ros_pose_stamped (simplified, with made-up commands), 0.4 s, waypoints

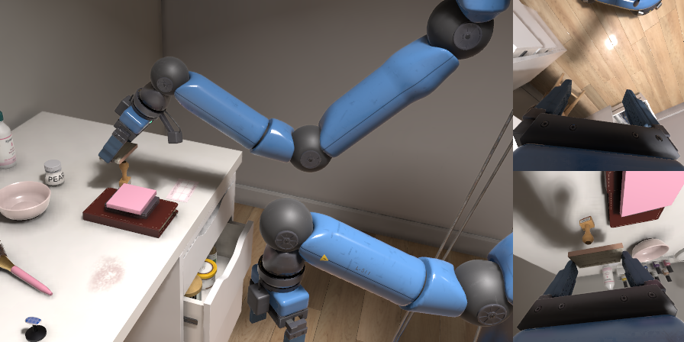R 622 -588 110, 41 -41 -82, 71 71 0, 81. L 531 -45 17, 0 0 -100, 0 100 0, 94. Camera 889 472 700, -43 -74 -51, -88 47 6
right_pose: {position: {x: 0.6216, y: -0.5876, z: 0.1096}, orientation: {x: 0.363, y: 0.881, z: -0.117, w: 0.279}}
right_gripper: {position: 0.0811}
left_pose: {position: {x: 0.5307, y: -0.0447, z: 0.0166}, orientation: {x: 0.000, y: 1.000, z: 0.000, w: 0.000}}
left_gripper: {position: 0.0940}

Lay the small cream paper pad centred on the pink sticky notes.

right_pose: {position: {x: 0.6296, y: -0.4932, z: 0.1009}, orientation: {x: 0.363, y: 0.882, z: -0.115, w: 0.278}}
right_gripper: {position: 0.0752}
left_pose: {position: {x: 0.5306, y: -0.0447, z: 0.0166}, orientation: {x: 0.000, y: 1.000, z: 0.000, w: 0.001}}
